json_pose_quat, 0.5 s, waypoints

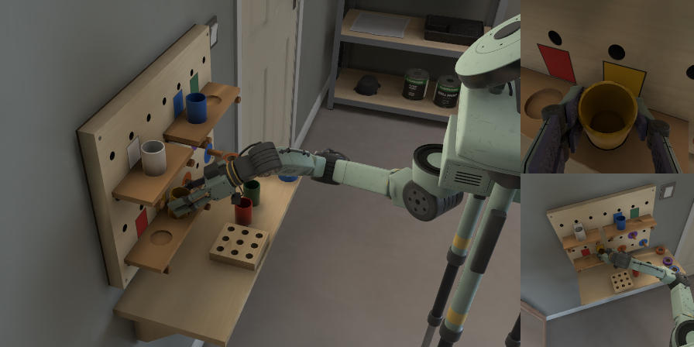R 829 191 205, 81 33 -48, 38 -92 0, 50. Base. Camera 311 1156 1100, 24 -76 -60, -95 -31 2
{"arm": {"position": [0.829, 0.191, 0.205], "rotation": [0.099, -0.842, -0.168, -0.503], "gripper": 0.050}, "base": [0.000, 0.000, 0.000]}

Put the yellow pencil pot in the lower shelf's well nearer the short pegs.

{"arm": {"position": [0.834, 0.194, 0.200], "rotation": [0.086, -0.875, -0.174, -0.443], "gripper": 0.044}}
